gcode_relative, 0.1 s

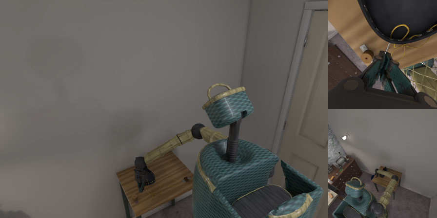R 642 268 84, -11 11 -99, -67 -75 -1, 1. Camera -469 522 1313, 82 -35 -45, -42 -91 -5

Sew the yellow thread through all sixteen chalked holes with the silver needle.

G91 G1 X-4.1 Y3.5 Z1.2 A1.4 B1.0 C-0.4 S0.0
